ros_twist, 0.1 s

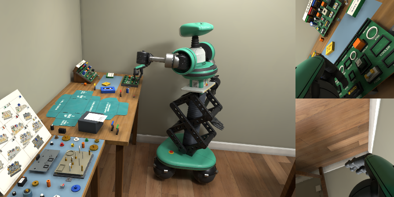R -200 -287 452, -95 32 -1, -20 -63 -75, 96, tips 15 -12 123, 21 106 124, 4 106 125, -13 107 122, -28 104 102. L 515 122 858, -15 32 -94, -86 -51 -4, 8, tips 14 -30 124, 15 -64 125, 7 -42 70, -10 -40 64, -22 -41 56. Base. Camera -624 1741 1546, 48 -78 -41, -83 -56 7

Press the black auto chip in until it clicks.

right_twist: {linear: {x: 0.000, y: 0.000, z: 0.000}, angular: {x: 0.00, y: 0.00, z: 0.00}}
right_gripper: {position: 0.096}
right_thumb: {thumb_x: 0.000, thumb_y: 0.000, thumb_z: 0.000}
right_index: {index_x: 0.000, index_y: 0.000, index_z: 0.000}
right_middle: {middle_x: 0.000, middle_y: 0.000, middle_z: 0.000}
right_ring: {ring_x: 0.000, ring_y: 0.000, ring_z: 0.000}
right_little: {little_x: 0.000, little_y: 0.000, little_z: 0.000}
left_twist: {linear: {x: -0.005, y: 0.004, z: -0.015}, angular: {x: -0.46, y: -0.20, z: 0.00}}
left_gripper: {position: 0.008}
left_thumb: {thumb_x: 0.000, thumb_y: 0.000, thumb_z: 0.000}
left_index: {index_x: 0.004, index_y: -0.010, index_z: 0.001}
left_middle: {middle_x: 0.000, middle_y: 0.000, middle_z: 0.000}
left_ring: {ring_x: 0.000, ring_y: 0.000, ring_z: 0.000}
left_little: {little_x: 0.000, little_y: 0.000, little_z: 0.000}
cmd_vel: {linear: {x: 0.000, y: 0.000}, angular: {z: 0.00}}
